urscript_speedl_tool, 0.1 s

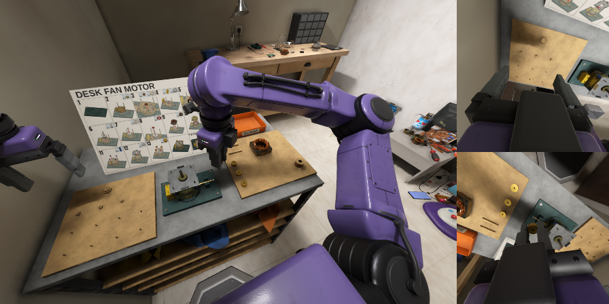R -27 323 282, 0 100 0, -46 0 -89, 20. L -415 300 208, 0 100 0, 92 0 39, 94. Base. Head -23 46. Camera 477, 0 72 70, 100 0 0

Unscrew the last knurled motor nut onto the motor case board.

speedl(in_tool([0.039, -0.167, 0.005, -0.01, 0.05, 2.15]), a=5) # right
rq_move(254) # right
speedl(in_tool([0.000, 0.000, 0.000, 0.00, 0.00, 0.00]), a=5) # left
rq_move(0) # left
set_base([0.000, 0.000, 0.00])
set_head([0.00, 0.00])
